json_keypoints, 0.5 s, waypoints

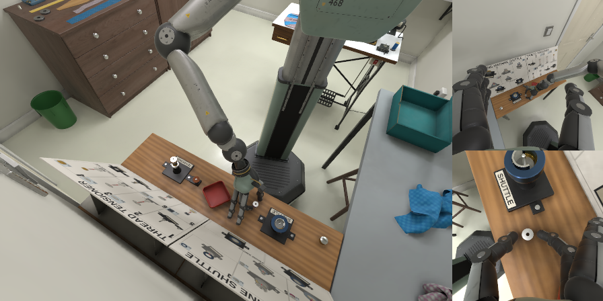R 520 -155 18, 33 43 -84, 79 -61 0, 31, tips 0 -25 145, 23 99 132, 0 24 147, -23 101 131. L 432 37 636, 52 -69 -50, -78 -63 5, 126, tips 0 76 145, 23 -74 147, 0 -74 147, -23 -74 147. Base. Camera 810 -239 756, -55 -6 -83, -17 98 4
{"right": {"points": [480.6, -206.9, 118.8, 499.5, -139.7, 17.9, 539.9, -170.8, 17.6], "thumb": [0.0, -25.2, 144.8], "index": [23.0, 99.1, 132.2], "middle": [0.0, 23.6, 146.7], "ring": [-23.0, 100.7, 130.9]}, "left": {"points": [368.8, 119.9, 696.0, 374.9, -8.6, 639.7, 488.7, 82.7, 633.0], "thumb": [0.0, 75.7, 144.9], "index": [23.0, -74.1, 146.5], "middle": [0.0, -74.1, 146.5], "ring": [-23.0, -74.1, 146.5]}, "base": [0.0, 0.0, 0.000]}

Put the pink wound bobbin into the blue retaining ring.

{"right": {"points": [481.5, -205.8, 118.0, 506.8, -143.7, 17.0, 534.7, -165.2, 16.9], "thumb": [0.0, -17.4, 144.9], "index": [23.0, 102.2, 129.4], "middle": [0.0, 14.6, 146.7], "ring": [-23.0, 103.4, 128.3]}, "left": {"points": [368.7, 119.7, 696.1, 374.8, -8.8, 639.8, 488.6, 82.5, 633.1]}, "base": [0.1, -0.2, 0.000]}
